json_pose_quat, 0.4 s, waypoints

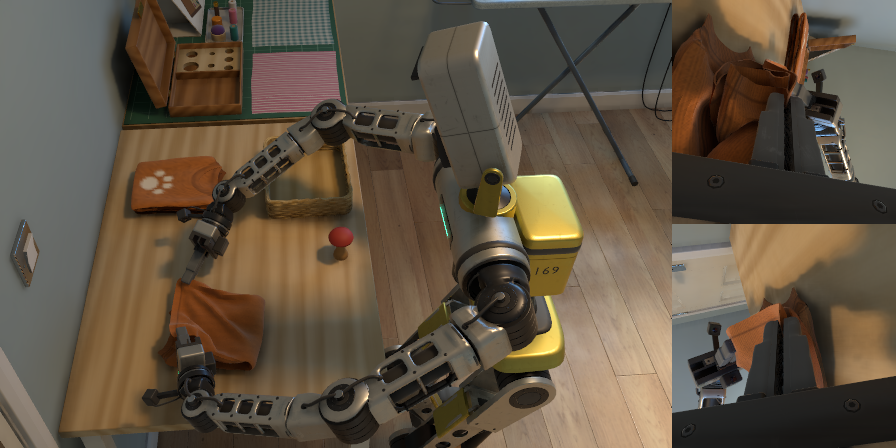R 630 -119 45, 45 79 -41, -5 -44 -90, 3. L 627 46 67, 28 -94 -18, -7 -21 97, 3. Base. Camera 381 918 1271, -5 -69 -72, -100 7 0
{"right": {"position": [0.630, -0.119, 0.045], "rotation": [0.511, -0.827, 0.144, -0.183], "gripper": 0.003}, "left": {"position": [0.627, 0.046, 0.067], "rotation": [0.625, 0.767, 0.059, 0.133], "gripper": 0.003}, "base": [0.000, 0.000, 0.000]}

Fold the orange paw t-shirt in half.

{"right": {"position": [0.629, -0.117, 0.044], "rotation": [0.508, -0.829, 0.141, -0.186], "gripper": 0.004}, "left": {"position": [0.629, 0.051, 0.058], "rotation": [0.591, 0.793, 0.066, 0.134], "gripper": 0.005}}
